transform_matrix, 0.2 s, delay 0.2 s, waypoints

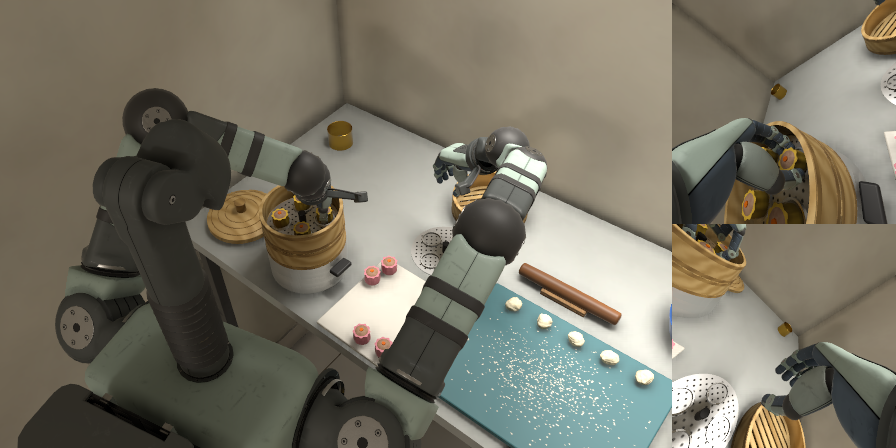R 661 -99 160, 6 12 -99, 50 86 13, 30, tips 12 18 104, 18 60 105, 3 61 105, -11 61 102. L 510 96 148, 0 1 -100, -87 -49 -1, 23, tips 12 -20 104, 20 -55 105, 5 -56 105, -9 -36 49. Base. Camera -239 -384 1022, 60 36 -72, 45 -89 -7
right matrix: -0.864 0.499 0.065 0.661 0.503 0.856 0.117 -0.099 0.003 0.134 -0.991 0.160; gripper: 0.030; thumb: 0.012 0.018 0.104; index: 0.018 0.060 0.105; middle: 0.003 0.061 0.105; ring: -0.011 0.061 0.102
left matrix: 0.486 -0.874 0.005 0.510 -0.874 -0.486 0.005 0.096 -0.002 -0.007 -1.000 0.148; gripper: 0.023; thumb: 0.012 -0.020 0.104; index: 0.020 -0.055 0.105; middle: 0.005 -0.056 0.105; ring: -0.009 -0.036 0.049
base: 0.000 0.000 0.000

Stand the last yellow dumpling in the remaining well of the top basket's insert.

right matrix: -0.822 0.559 0.109 0.671 0.569 0.808 0.152 -0.119 -0.003 0.187 -0.982 0.143; gripper: 0.037; thumb: 0.012 0.014 0.104; index: 0.018 0.064 0.105; middle: 0.003 0.065 0.105; ring: -0.011 0.065 0.102
left matrix: 0.485 -0.874 0.002 0.510 -0.874 -0.485 0.005 0.097 -0.003 -0.005 -1.000 0.148; gripper: 0.021; thumb: 0.013 -0.020 0.104; index: 0.020 -0.056 0.105; middle: 0.005 -0.056 0.106
base: 0.000 -0.001 0.000
